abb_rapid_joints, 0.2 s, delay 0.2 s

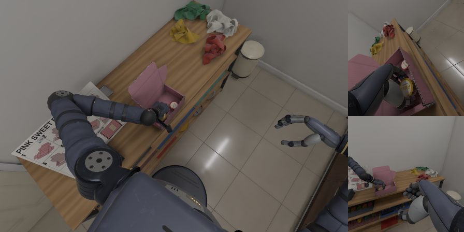R joints 34 42 -3 105 103 -92 7, 458 -201 1199, -35 58 -73, 73 66 17, 40, tips 15 19 124, 21 74 125, 4 75 126, -12 75 122, -27 77 110. L joints 54 70 -93 131 19 -67 73, 394 276 922, -6 16 -99, -100 7 7, 46, tips 16 -16 124, 21 -76 125, 4 -78 125, -12 -72 121, -27 -74 109. Torso joints 808. Base. Camera 164 33 1749, 29 21 -93, 49 -87 -4
T_ROB_R: MoveAbsJ [34.3,41.5,-3.2,104.8,102.7,-91.6,7.2], vmax, fine, tool0;
T_ROB_R: g_MoveTo 40.2;
T_ROB_R: Set_thumb [15.1,19.3,124.2];
T_ROB_R: Set_index [20.9,74.5,125.5];
T_ROB_R: Set_middle [3.9,74.5,125.6];
T_ROB_R: Set_ring [-12.4,75.2,121.7];
T_ROB_R: Set_little [-27.1,76.8,109.6];
T_ROB_L: MoveAbsJ [54.3,70.2,-93.2,131.4,19.1,-67.1,73.3], vmax, fine, tool0;
T_ROB_L: g_MoveTo 46.4;
T_ROB_L: Set_thumb [16.0,-15.6,124.2];
T_ROB_L: Set_index [20.7,-76.2,125.3];
T_ROB_L: Set_middle [3.7,-77.7,125.4];
T_ROB_L: Set_ring [-12.1,-72.0,121.1];
T_ROB_L: Set_little [-27.0,-74.0,109.4];
Set_torso [808.2];
Set_base [0.0,0.0,0.0];

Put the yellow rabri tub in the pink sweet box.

T_ROB_R: MoveAbsJ [34.3,41.6,-3.2,104.9,102.8,-91.6,7.2], vmax, fine, tool0;
T_ROB_R: g_MoveTo 40.7;
T_ROB_R: Set_thumb [15.0,19.7,124.3];
T_ROB_R: Set_index [20.9,74.7,125.6];
T_ROB_R: Set_little [-27.1,76.9,109.6];
T_ROB_L: MoveAbsJ [50.5,67.9,-94.2,127.3,14.3,-64.6,75.7], vmax, fine, tool0;
T_ROB_L: g_MoveTo 31.7;
T_ROB_L: Set_thumb [16.1,-29.5,122.2];
T_ROB_L: Set_index [20.8,-68.4,124.3];
T_ROB_L: Set_middle [4.5,-72.2,124.1];
T_ROB_L: Set_ring [-12.1,-71.9,121.1];
T_ROB_L: Set_little [-27.0,-73.9,109.4];
Set_base [0.2,0.0,0.0];
